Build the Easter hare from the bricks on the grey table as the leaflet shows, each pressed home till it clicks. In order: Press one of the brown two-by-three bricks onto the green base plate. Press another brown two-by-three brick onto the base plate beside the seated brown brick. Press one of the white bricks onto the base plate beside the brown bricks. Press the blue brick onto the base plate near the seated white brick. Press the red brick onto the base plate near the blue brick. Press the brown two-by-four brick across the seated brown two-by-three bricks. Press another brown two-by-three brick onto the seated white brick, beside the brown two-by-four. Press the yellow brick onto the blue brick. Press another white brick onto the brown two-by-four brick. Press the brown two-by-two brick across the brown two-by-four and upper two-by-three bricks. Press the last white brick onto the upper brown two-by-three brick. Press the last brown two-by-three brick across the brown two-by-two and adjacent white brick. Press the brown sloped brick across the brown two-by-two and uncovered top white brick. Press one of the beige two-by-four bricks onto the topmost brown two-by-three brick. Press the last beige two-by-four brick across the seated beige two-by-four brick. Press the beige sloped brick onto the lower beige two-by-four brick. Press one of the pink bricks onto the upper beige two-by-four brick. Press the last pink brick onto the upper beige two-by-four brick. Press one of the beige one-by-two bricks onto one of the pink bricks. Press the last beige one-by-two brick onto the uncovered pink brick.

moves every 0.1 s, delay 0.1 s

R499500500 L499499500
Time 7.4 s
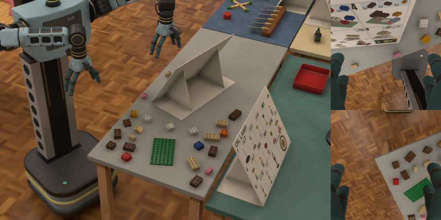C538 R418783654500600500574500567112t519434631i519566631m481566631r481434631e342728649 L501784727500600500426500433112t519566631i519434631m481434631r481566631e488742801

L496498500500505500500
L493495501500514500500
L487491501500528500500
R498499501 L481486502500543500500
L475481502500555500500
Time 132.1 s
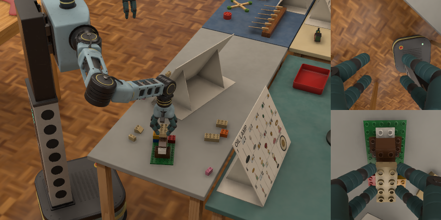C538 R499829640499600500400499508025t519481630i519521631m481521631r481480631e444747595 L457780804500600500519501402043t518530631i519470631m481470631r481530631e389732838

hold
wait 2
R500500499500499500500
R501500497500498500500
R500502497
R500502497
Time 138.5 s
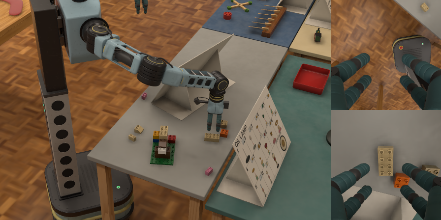C538 R552836658500600500514500599044t519470631i519530631m481530631r481470631e486752631 L470780817500600500515500401043t518530631i519470631m481470631r481530631e403732854

hold
hold
R499507502
R497515503
R497522502
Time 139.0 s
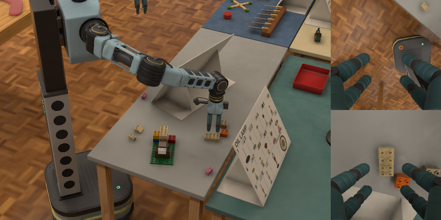C538 R552837658500600500514500599044t519470631i519530631m481530631r481470631e486752631 L470780817500600500515500401043t518530631i519470631m481470631r481530631e403732854

R497525501
R498526500
R499526500
R499523500
R499519500t499505500i500494500m500495500r500506500
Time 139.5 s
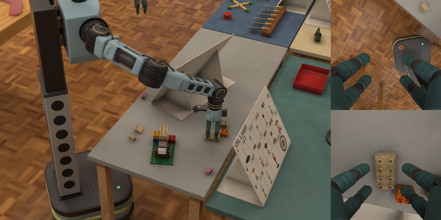C538 R551848658500600500514500599044t519470631i519530631m481530631r481470631e488756634 L470780817500600501515501401043t518530631i519470631m481470631r481530631e403732854

R499512500t499511500i500488500m500489500r500512500
R499506500t500511500i500488500m500489500
R499502500t500510500i500489500m500489500r500510500
Rt500503499i500493498m500494499r500507498
Rt500512495i500479491m500480492r500521491
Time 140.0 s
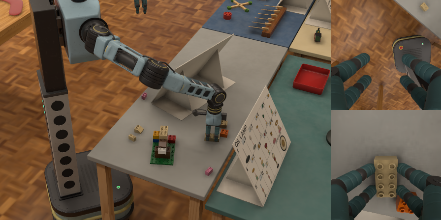C538 R551852658500600500514500599027t519479632i519522632m481522632r481478632e489758636 L469780817500600500515500401043t518530631i519470631m481470631r481530631e403732854

R498500500t500521490i500466482m500467483r500533482
R497494498t500523489i500464480m500465481r500535480
R494486494i500465481m500466482
R487478486500499500500r500534481
R478473476
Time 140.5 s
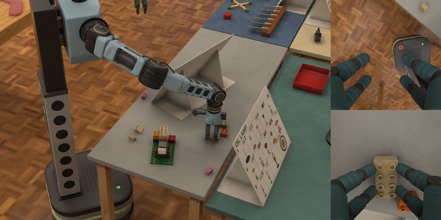C538 R551850657500600500514500599025t518480630i519521631m481521631r481480631e488757635 L470780817500600500515500401043t518530631i519470631m481470631r481530631e403732854

R469471466501499500500m500466481
R464471460501498500500
R462473461
R461475466
R459475473501498501500
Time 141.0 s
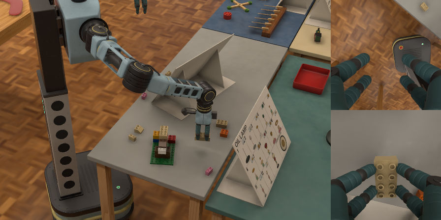C538 R538838644501600501512499599025t518480630i519521631m481521631r481480631e474751620 L469780816500600500515500401043t518530631i519470631m481470631r481530631e403732854

R456475478
R451474484501498501500
R446473490
R441473497500498501500e443494485 Le501501500
R440474502e442496489
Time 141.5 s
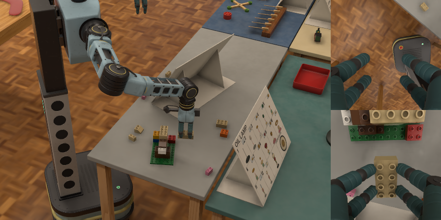C538 R519828636501600501510498600025t518480630i519521631m481521631r481480631e454746610 L470780817500600500515500401043t518530631i519470631m481470631r481530631e403732854

R444480505501498501500
R453488506
R467498505t500521491i500465480
R481506503
R492508501
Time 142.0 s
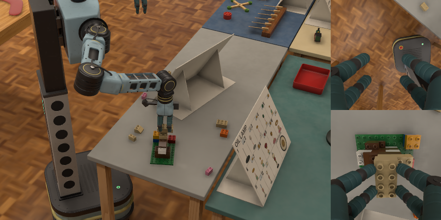C538 R500822638501600502508498600025t518480630i519521631m481521631r481480631e433744607 L469780817500600500515500401043t518530631i519470631m481470631r481530631e403732854

hold
hold
hold
R498499500
hold
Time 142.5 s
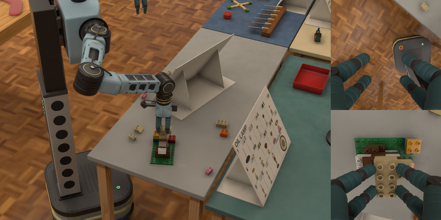C538 R499824638500600502508498600025t518480630i519521631m481521631r481480631e433744607 L470780817500600501515501401043t518530631i519470631m481470631r481530631e403732854

R498501500
R497504501499501500500
R498505501
R500503499
R502501499
R501500501
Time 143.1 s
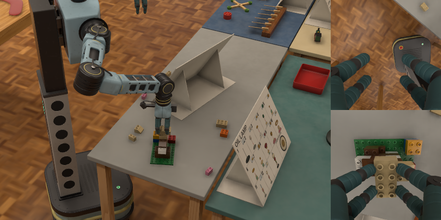C538 R498825638500600501508499600025t518480630i519521631m481521631r481480631e433744607 L470780817500600501515501401043t518530631i519470631m481470631r481530631e403732854

R500500502
R497500502
R497501500
R498505500
R499508499
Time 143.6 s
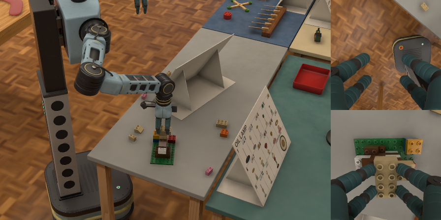C538 R498826638500600501509499600025t518480630i519521631m481521631r481480631e433744607 L470780817500600501515501401043t518530631i519470631m481470631r481530631e403732854

R499511499
R499512499
hold
R499507499
R499502499
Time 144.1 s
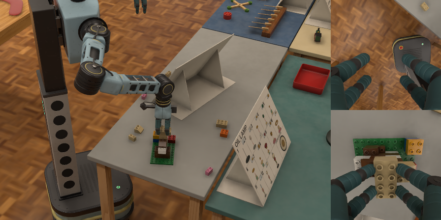C538 R498827638501600501508499600025t518479630i519520630m481521630r481480630e434744607 L469780817500600500515500401043t518530631i519470631m481470631r481530631e403732854

R499500499
hold
hold
hold
R499500499t500517494i500473488m500474489r500527488
R499499499t500506498i500490497m500491497r500510497
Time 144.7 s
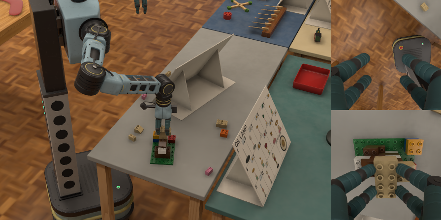C538 R498827638500600501508499600025t518479630i519521630m481521630r481480630e434744607 L470780817500600500515500401043t518530631i519470631m481470631r481530631e403732854

R499498499t500499500i500501500m500501500r500499500
R499496500
R499490500t500497500i500502500m500502500r500497500
R499483501t500496500i500503500m500503500r500496500e494503500
R498477502500497500500t500493501i500507500m500506500r500493500
R496477504501492501500t500495501i500506500
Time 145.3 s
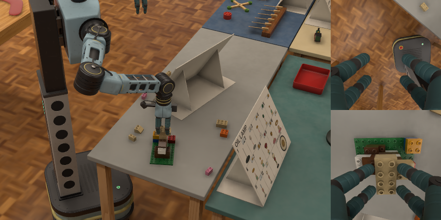C538 R498824638500600501508499600032t518476630i519524631m481524631r481476631e433744607 L470780817500600501515501401043t518530631i519470631m481470631r481530631e403732854

R493481507502481503500
R490487511503469505500t500499500
R486495516505456507500
R481501522508447508500t500499500e509502499
R477508527510442507500e510503500
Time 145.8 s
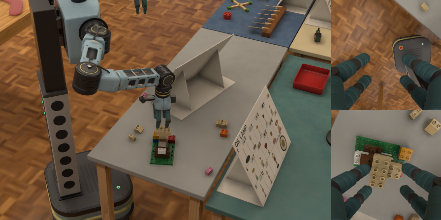C538 R495817641495600504478495597043t518471631i519530631m481529631r481470631e432743607 L470780817500600501515501401043t518530631i519470631m481470631r481530631e403732854

R473513531512439507500e513503500
R469518535514439506500e515501500
R467521537516439505500e519502501
R467523538518440504500e521502501
R467524537520440503500e524504502
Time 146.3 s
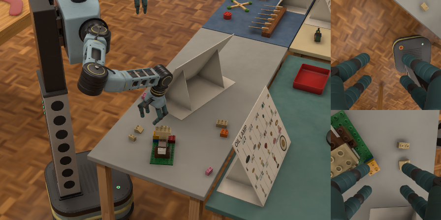C538 R484823654479597509414477545043t518470631i519530631m481529631r481470631e437744607 L470780817500600501515501401043t518530631i519470631m481470631r481530631e403732854

R469525534522440503500
R473525530524441502500
R477525526526442501500
R481525521527444500500
R486524516527448499500
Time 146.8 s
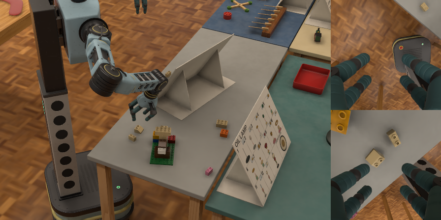C538 R472833668464592515413474457044t518470631i519530631m481529631r481470631e449746608 L470780817500600501515501401043t518530631i519470631m481470631r481530631e403732854

R489522511525454498500
R494518507520465498500
R496513503514476498500
R498508501508487499500
hold
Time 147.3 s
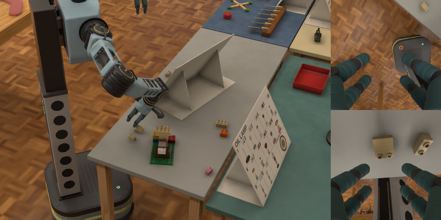C538 R468842673455587519455497411044t518470631i519530631m481529631r481470631e458749611 L470780817500600501515501401043t518530631i519470631m481470631r481530631e403732854

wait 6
R499499501
hold
hold
hold
R499508499
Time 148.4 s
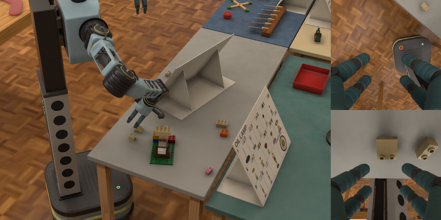C538 R468842674454587520460500408044t518470631i519530631m481529631r481470631e459749612 L470780817500600500515500401043t518530631i519470631m481470631r481530631e403732854

R500516498
R500521498
R500519498t500505500i500494500m500495500r500505500
R499513499t500511500i500488500m500489500r500511500
Rt500511500m500489500r500511500
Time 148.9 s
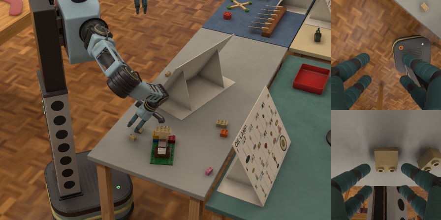C538 R468849673454586520460500408038t518473631i519527631m481527631r481472631e462751613 L470780817500600500515501401043t518530631i519470631m481470631r481530631e403732854

R499503500t500510500i500489500m500489500r500511500
Rt500505498i500491497m500493498r500507498
Rt500514494i500477490m500482492r500518492
R499500500500499500500t500522489i500464480m500472483r500528483
R501493498500497500500t500523489r500525485
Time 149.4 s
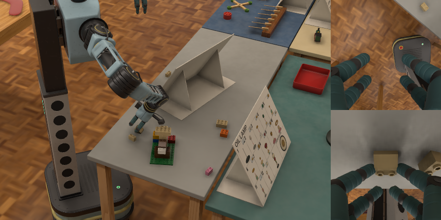C538 R468850673454587520460500408026t518479630i519521631m481508627r481491627e463752613 L469780817500600500515500401043t518530631i519470631m481470631r481530631e403732854

R504485496500492499500t500526489i500462479m500481489r500519489
R510476491500478499500t500525489
R516470485499462499500
R525464477499448499500
R532460471499439500500
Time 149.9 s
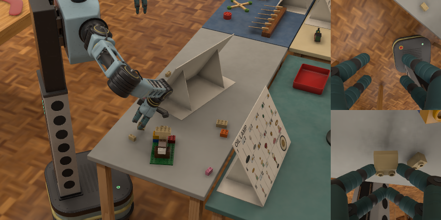C538 R472842669452587507487500401025t518480630i519521631m481505625r481495625e463751613 L469780817500600501515501401043t518530631i519470631m481470631r481530631e403732854

R537458467498435500500
R538457464497433500500
R537458464497432499500
R535459465497432499500
R531465468497435499500
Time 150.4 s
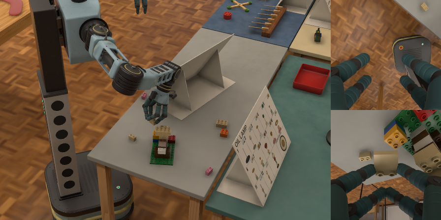C538 R487825655467588465571499430025t518480630i519521631m481505626r481495626e466749615 L470780817500600500515501401043t518530631i519470631m481470631r481530631e403732854

R527472471496440500500
R521486477496455500500
R515498483497470500500
R509510490
R504515496
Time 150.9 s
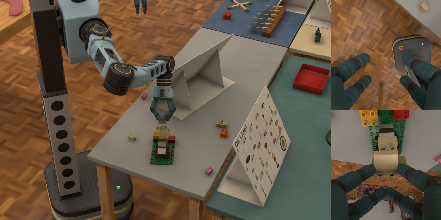C538 R498818644498587450600497491025t518480630i519521631m481505626r481495626e459747611 L469780817500600500515500401043t518530631i519470631m481470631r481530631e403732854

R500512499
R499506500500499499500
hold
hold
hold
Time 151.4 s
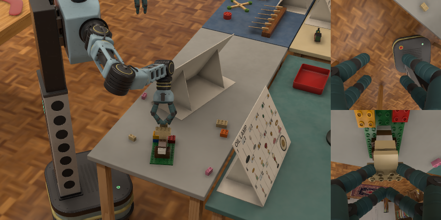C538 R498822643500586450600497494025t518480630i519521631m481505626r481495626e459747611 L470780817500600500515500401043t518530631i519470631m481470631r481530631e403732854

hold
R499502498498501501500
R499504496497502502500
R499505497
R499504498
R498503499t501524490m500481488r500519488
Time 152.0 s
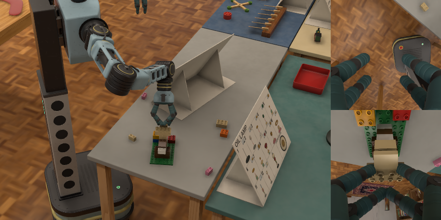C538 R498823643498585448600498493025t518480630i519521631m481505626r481495626e460748612 L470780817500600500515500401043t518530631i519470631m481470631r481530631e403732854

R497501498
R499500497
R501500498
R501500500
R499501502
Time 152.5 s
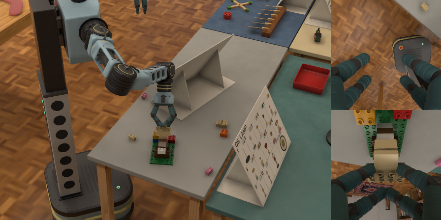C538 R498823642497585448600498492025t519480630i519521631m481505626r481495626e460748612 L469780817500600500515500401043t518530631i519470631m481470631r481530631e403732854

R498504502
R498507500
R499510499
R499512499500500501500
hold
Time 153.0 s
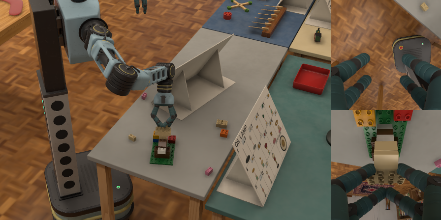C538 R498825642498585447600498492025t519480630i519521631m481505626r481495626e461748612 L469780817500600500515500401043t518530631i519470631m481470631r481530631e403732854

hold
R499505499
R499500499
hold
R499500499
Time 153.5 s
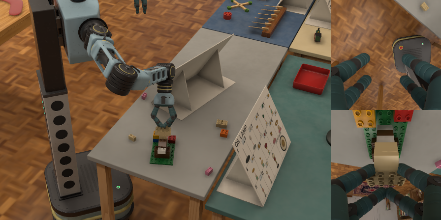C538 R498825642497585448600498492025t519480630i519521631m481505626r481495626e461748612 L469780817500600500515500401043t518530631i519470631m481470631r481530631e403732854

hold
hold
R498500499t500513496i500479492m500490495r500510495
R499499500t499500500i500499500m500500501r500499500
R499498500t500498500i500502500m500502500r500498500
R499496500t500499500i500500499m500500499r500500499
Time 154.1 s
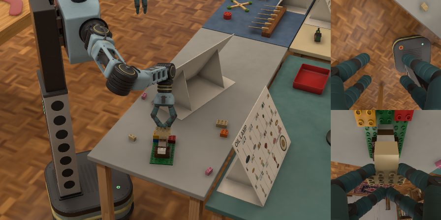C538 R498824642497585448600499492028t519479630i519523631m481506627r481493626e461748612 L470780817500600500515500401043t518530631i519470631m481470631r481530631e403732854

R499489499t500498500i500501500m500502500r500499500
R498482500t500496500i500503500m500504500r500497500
R494478507500502499500t500491500i500508500m500517503r500484503
R489479515499505498500t500494501i500506500m500518504r500482504
R480484530499511497500m500516504r500484504
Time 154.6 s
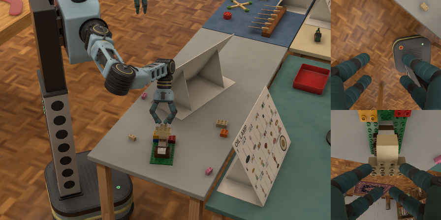C538 R497819643497585448600498491040t519472630i519528631m481516628r481485628e459747612 L470780817500600501515501401043t518530631i519470631m481470631r481530631e403732854

R471490543499517495500i500501500m500510502r500490503
R464494555499525493500m500506501r500494501
R460497561499531491500
R460500561500535490500r500498500e547514535
R463503559501537489500
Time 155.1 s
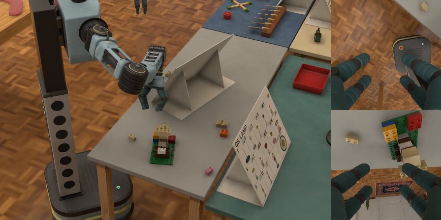C538 R485815663490585448592489463044t519470631i519530631m481529631r481471631e471751618 L470780817500600501515501401043t518530631i519470631m481470631r481530631e403732854

R468506557502537489500m500501500
R472509556504537488500
R477513555505537488500
R482517555507537487500
R487521555508537487500
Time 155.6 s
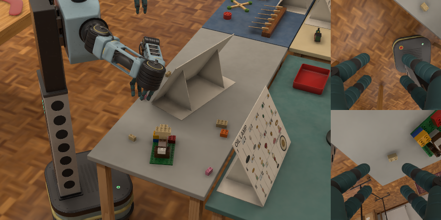C538 R473818686481589459558477422044t519470631i519530631m481530631r481471631e486757632 L470780817500600501515501401043t518530631i519470631m481470631r481530631e403732854

R491525557509536486500
R494531561510536486500
R497536565511535485500e513524540
R498538567512535485500
R498538566513533485500
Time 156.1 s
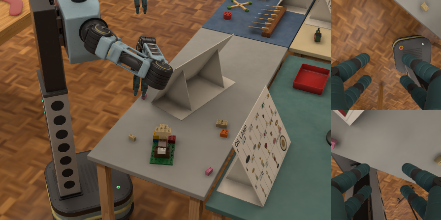C538 R471831711484596479508480402044t519470631i519530631m481530631r481470631e493766647 L470780817500600501515501401043t518530631i519470631m481470631r481530631e403732854

R498534559513530485500
R498529550513526487500
R498521537510520489500
R499515526508513493500
R499509515505507495500
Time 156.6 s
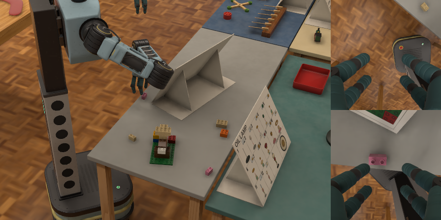C538 R471843733497600496469496405043t519470631i519530631m481530631r481470631e494776662 L469780817500600500515500401043t518530631i519470631m481470631r481530631e403733854

hold
hold
hold
hold
hold
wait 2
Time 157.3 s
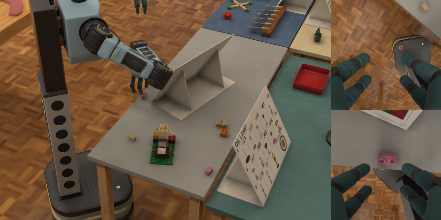C538 R471845736500600500465500406043t519470631i519530631m481530631r481470631e493778664 L469780817500600500515500401043t518530631i519470631m481470631r481530631e403733854

R500500498
hold
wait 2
R500508499500501500500
R500516498
R499520498
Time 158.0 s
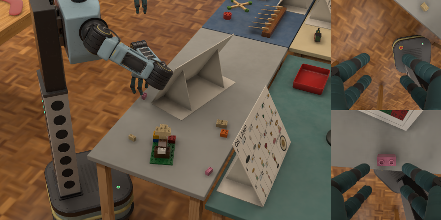C538 R471846736500600500464500407043t519470631i519530631m481530631r481470631e493779664 L469780817500600500515500401043t518530631i519470631m481470631r481530631e403733854

R499518498t500506500i500494500m500494500r500505500
R499513499t500512500i500488500m500488500r500511500
Rt500512500i500488500r500512500
R500503499t500505500i500489500m500489500r500511500
Rt500504498i500492497m500495498r500505498
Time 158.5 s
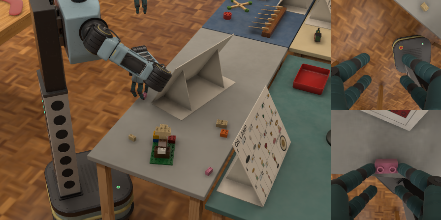C538 R471852736500600500464500407028t519479632i519523632m481520631r481480631e492781664 L469780817500600500515500401043t518530631i519470631m481470631r481530631e403733854

Rt500514494i500478490m500483492r500516492
R500500498t500523489i500466481m500473484r500527484
R500495495500501501500t500525488i500463480m500473484r500526484
R499489488500504501500t500526489i500462480m500481489r500519489
R500484475501512500500t500525489i500462479
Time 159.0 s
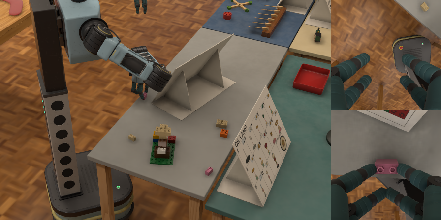C538 R471851735500600500463500407025t519481630i519522631m481505625r481495625e492781664 L470780817500600500515500401043t518530631i519470631m481470631r481530631e403733854

R500482461501522500500
R502482451501536500500
R505482447500547500500
R511480443500555501500
R517478440500559501500
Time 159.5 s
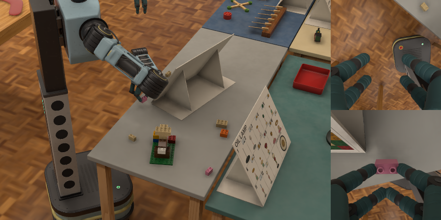C538 R472844719500600501428501430025t519481630i519522631m481505625r481495625e488776647 L469780817500600500515500401043t518530631i519470631m481470631r481530631e403733854

R524475436500561501500
R530474435500561501500
R534473435500561501500
R537473436500561501500
R537474437500562501500
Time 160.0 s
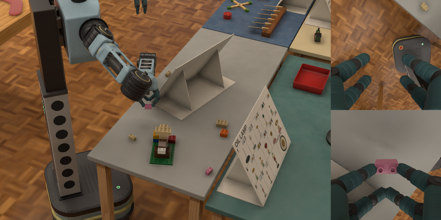C538 R483834693500600502400500509025t519481630i519522631m481505625r481495625e473760621 L470780817500600500515500401043t518530631i519470631m481470631r481530631e403733854

R534475439500562501500
R528477442500561502500
R523479444500561502500e462471486
R517481444501560501500e460475490
R511482444501558501500e459479492
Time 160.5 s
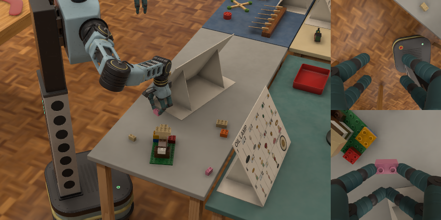C538 R496824668500600503444498583025t519481630i519522631m481505625r481495625e455742610 L470780817500600500515500401043t518530631i519470631m481470631r481530631e403733854

R504484443500551501500e460478495
R499486444500542501500e461479497
R496489447500529501500e464482499
R494492453500517501500
R495499466500508501500
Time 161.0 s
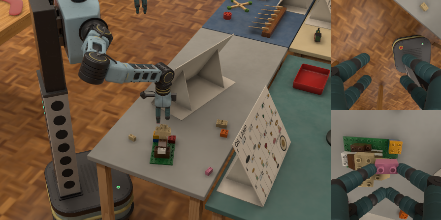C538 R498818645501600504505496600025t519481630i519522631m481505625r481495625e438733608 L470780817500600500515500401043t518530631i519470631m481470631r481530631e403732854

R496504479
R498505491499501500500
hold
R499501500
hold
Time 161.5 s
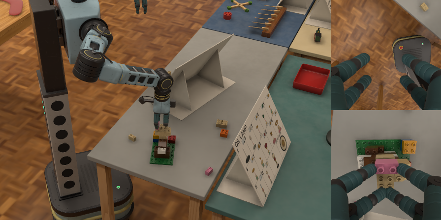C538 R497819638500600504510496599025t519481630i519522631m481505625r481495625e434731608 L470780817500600500515501401043t518530631i519470631m481470631r481530631e403732854

hold
hold
hold
R499499501
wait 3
R499503499499500501500
R499505499498500502500
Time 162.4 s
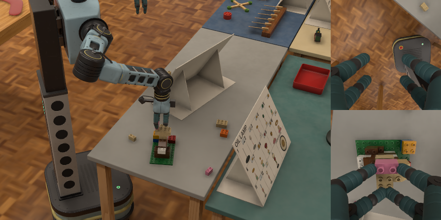C538 R497819639500600503510497599025t519481630i519522631m481505625r481495625e434731608 L470780817500600501515501401043t518530631i519470631m481470631r481530631e403732854

R500505498
R501503498
R501501500
R500500502
R498500502
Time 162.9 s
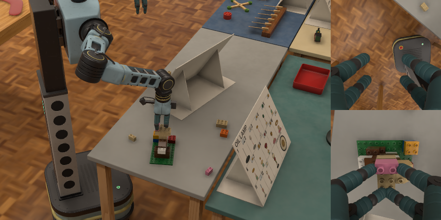C538 R497821638498600502510499600025t519481630i519522631m481505625r481495625e436732608 L470780817500600500515501401043t518530631i519470631m481470631r481530631e403732854

R497500500
R498502499
R499504499
R500505500
R500506500
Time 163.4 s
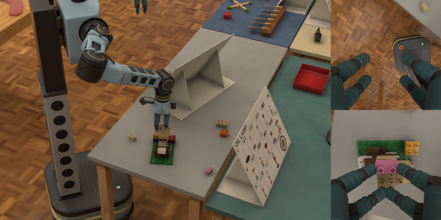C538 R497821638498600502510499600025t519481630i519522631m481505625r481495625e436732608 L469780817500600500515500401043t518530631i519470631m481470631r481530631e403732854

hold
hold
R499502499t500524490i500461478
R499501499
hold
hold
